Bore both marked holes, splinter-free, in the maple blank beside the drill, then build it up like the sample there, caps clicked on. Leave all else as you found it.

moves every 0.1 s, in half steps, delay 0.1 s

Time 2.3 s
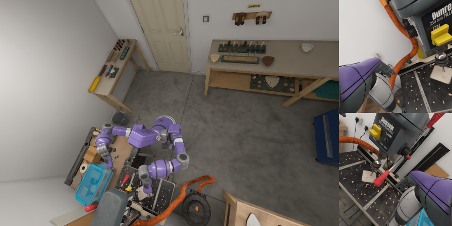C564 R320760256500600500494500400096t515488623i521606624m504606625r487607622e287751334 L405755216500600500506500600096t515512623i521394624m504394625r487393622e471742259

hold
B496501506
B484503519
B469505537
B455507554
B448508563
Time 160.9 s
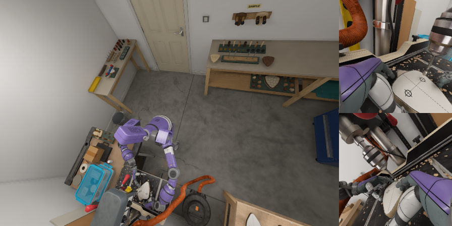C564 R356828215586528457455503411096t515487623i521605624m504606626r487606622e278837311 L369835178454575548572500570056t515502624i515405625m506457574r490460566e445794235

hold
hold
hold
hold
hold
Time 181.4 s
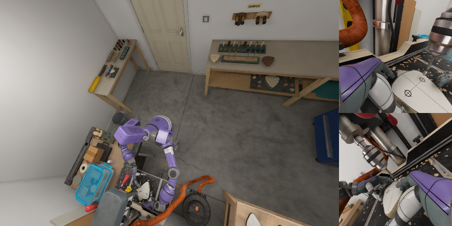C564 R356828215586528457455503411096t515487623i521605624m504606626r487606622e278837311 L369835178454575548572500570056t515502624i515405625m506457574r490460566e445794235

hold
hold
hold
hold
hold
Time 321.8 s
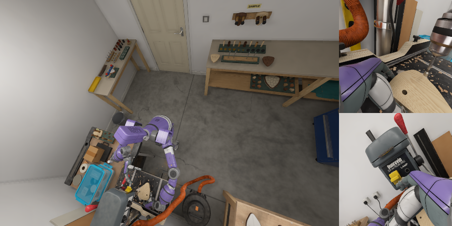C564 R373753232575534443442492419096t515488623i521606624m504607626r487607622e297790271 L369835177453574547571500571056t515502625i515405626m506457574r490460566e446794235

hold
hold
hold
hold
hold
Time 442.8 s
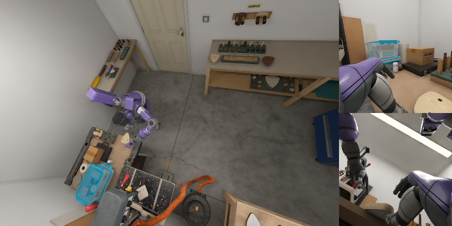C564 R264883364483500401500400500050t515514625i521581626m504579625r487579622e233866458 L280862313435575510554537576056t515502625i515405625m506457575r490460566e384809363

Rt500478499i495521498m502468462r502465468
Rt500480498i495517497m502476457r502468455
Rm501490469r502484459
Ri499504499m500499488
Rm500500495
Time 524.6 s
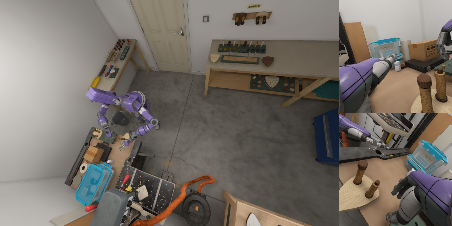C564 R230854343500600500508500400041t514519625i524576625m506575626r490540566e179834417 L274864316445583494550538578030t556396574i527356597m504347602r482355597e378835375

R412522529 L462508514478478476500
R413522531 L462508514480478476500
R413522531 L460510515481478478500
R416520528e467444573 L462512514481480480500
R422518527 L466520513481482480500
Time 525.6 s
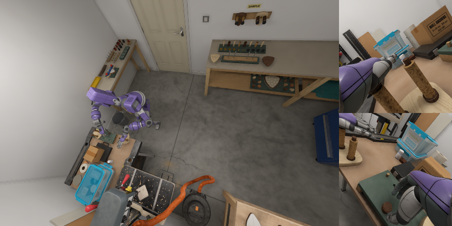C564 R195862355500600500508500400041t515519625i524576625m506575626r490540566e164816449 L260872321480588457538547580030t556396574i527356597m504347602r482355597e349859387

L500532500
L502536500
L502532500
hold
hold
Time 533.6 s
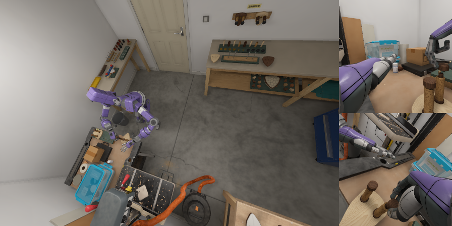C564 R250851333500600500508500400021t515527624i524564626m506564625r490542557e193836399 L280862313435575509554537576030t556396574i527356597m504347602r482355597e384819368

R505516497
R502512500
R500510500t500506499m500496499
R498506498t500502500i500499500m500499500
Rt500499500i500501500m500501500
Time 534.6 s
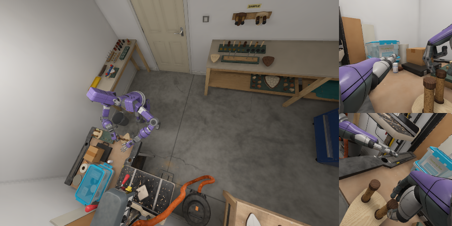C564 R251855333500600500508500400029t515524625i524568626m507568626r490542557e195837400 L280862313435575509554537576030t556396574i527356597m504347602r482355597e384819368

hold
Rr500499506
Rr500499504
Rr500499503
Rr500500502
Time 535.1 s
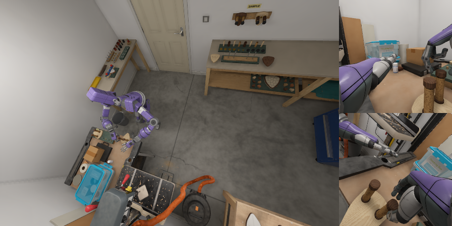C564 R251855333500600500508500400035t515522625i524572626m507572626r490540565e195837400 L280862313435575509554537576030t556396574i527356597m504347602r482355597e384819368

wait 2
R497466503t500496500i500504500m500504500
R488438509t500499500i500501500m500502500
R462436525t500494500i500506500m500506500
R437458540t500489500i500510500m500510500
R434474543t500484500i500515500m500515500 L491504504499498496500e497498497
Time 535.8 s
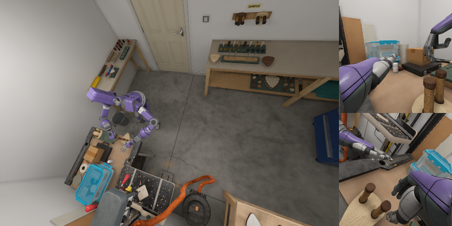C564 R247845335500600500508500400040t515519625i524575626m507575626r490540566e192834399 L280862313435575510554537576030t556396574i527356597m504347602r482355597e384819368

R443484537t500482499i500517499m500517499 L481504508494494493500e492500493
R453492531t500482499i500517499m500518499 L474502512492494493500e490518500
R451492531t500483498i499513499m500517499 L472502510492494491500
R436488543m500512500e446478565 L460506513489488486500
R418482555i500506499 L445506518484480481500
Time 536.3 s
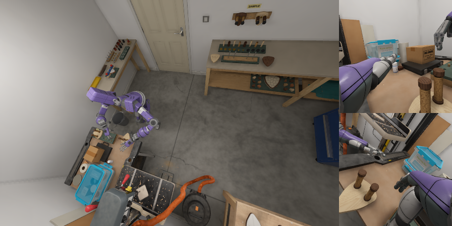C564 R232841345500600500508500400092t515493624i524600625m507601625r490540566e180831411 L276862315439579504553537576030t556396574i527356597m504347602r482355597e382822368

R414482557 L437508520481476480500
R425484551 L434506518479476478500
R453492531 L433508521479478478500
R482498510 L431510521479478478500e400564511
L433510521481478478500
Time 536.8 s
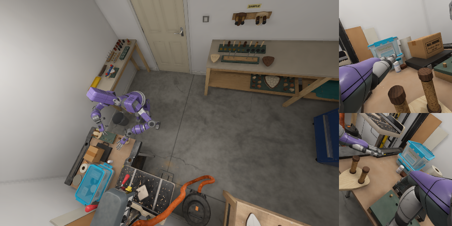C564 R214837357500600500508500400096t515488623i524606624m507607625r490540566e167822432 L260865319455587480545541579030t556396574i527356597m504347602r482355597e363846374

L433510521480478476500
L437516520481480478500
L445522518484484481500
L466530512489490488500
L487534505
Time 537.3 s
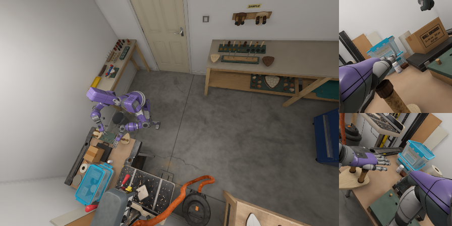C564 R214837357500600500508500400096t515488623i524606624m507607625r490540566e167822433 L245869324478589460538546580030t556396574i527356597m504347602r482355597e337857378

L500532500
L502528500
L500528500t499500500e509502502
L502534502
L502534500t501500500
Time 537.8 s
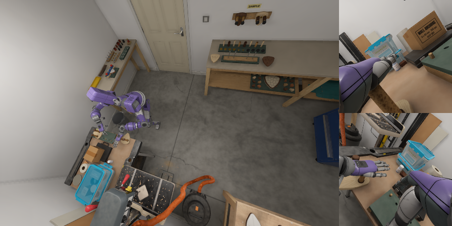C564 R214837357500600500508500400096t515488623i524606624m507607625r490540566e167822433 L243874324480588457538547580030t555396574i527356597m504347602r482355597e335859380

R500500498 L504532499t502500500
hold
Lt498499500
Lt498499500
Lt499500500
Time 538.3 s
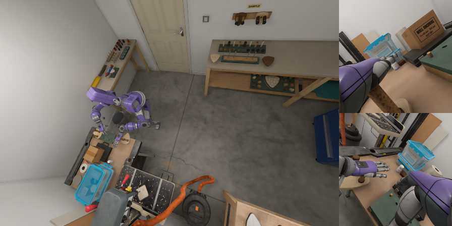C564 R214837358500600500508500400096t515488623i524606624m507607625r490540566e167822433 L243875325481589459539546580030t557396574i527356597m504347602r482355597e334859380

R499500496 Lt498499500
R499500494 Lt499500500
Lt498499500
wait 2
L503530497e507510521
Lt500500501e499520541
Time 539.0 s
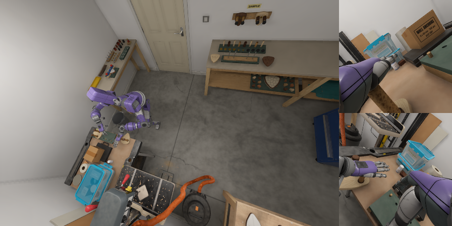C564 R214837357500600500508500400096t515488623i524606624m507607625r490540566e167822432 L243875325481589459539545580029t556396574i527356597m504347602r482355597e334859380

Le491526561
Lt498500500e486526568
L503520497t497499500e491520553
L502492500e502504510
L509468496499502506500e517494482
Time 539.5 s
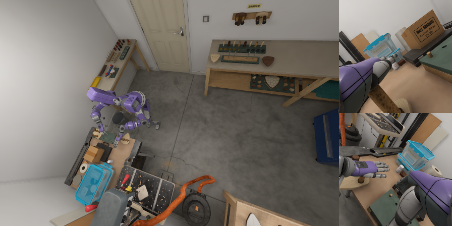C564 R214837357500600500508500400096t515488623i524606624m507607625r490540566e167822432 L243875325481589459539545580030t555396575i527356597m504347602r482355597e330863390

L525452491503508512500e535492484
L544456486510514516500t501500500e559490487
L560474483515518521500e586480481
L569486477517522523500
L570490475519522522500t501500500
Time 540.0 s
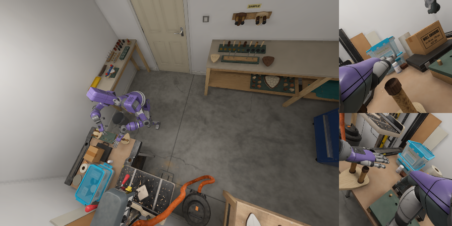C564 R214837357500600500508500400096t515488623i524606624m507607625r490540566e167822432 L250866323469589467541544580030t555396575i527356597m504347602r482355597e341860385

L569490477519522522500t501500500
L569492477519522522500t499500500
L571492477520522524500t498499500
L569492477522522524500t499500500
L563492480521522520500t501500500
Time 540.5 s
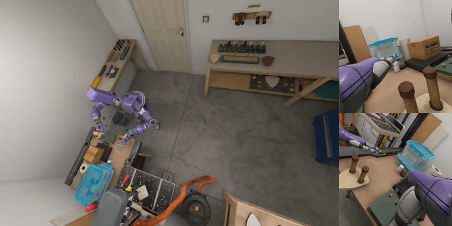C564 R214837357500600500508500400096t515488623i524606624m507607625r490540566e167822432 L268864317447584491549540578029t555396575i527356597m504347602r482355597e369845378

L555494480518516517500
L545494482514512515500
L527498490508508510500
L509498496
hold
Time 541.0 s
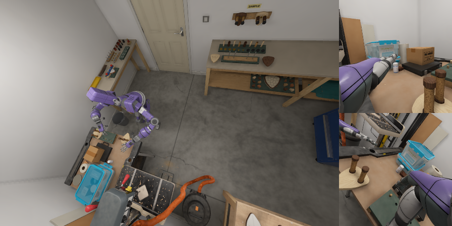C564 R214837357500600500508500400096t515488623i524606624m507607625r490540566e167822432 L280861313435576509554537575030t556396575i527356597m504347602r482355597e383827373

hold
hold
hold
hold
hold
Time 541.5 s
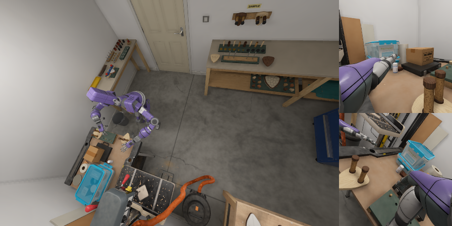C564 R214837357500600500508500400096t515488623i524606624m507607625r490540566e167822432 L280861313435576510554537575030t556396575i527356597m504347602r482355597e383827373

hold
hold
hold
hold
hold
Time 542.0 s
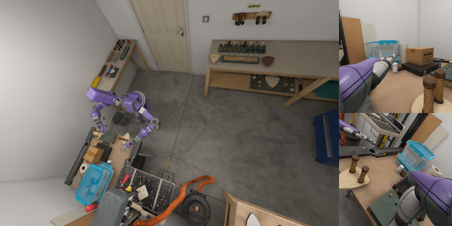C564 R214837357500600500508500400096t515488623i524606624m507607625r490540566e167822432 L280861313435576510554537575030t556396575i527356597m504347602r482355597e383827373

done
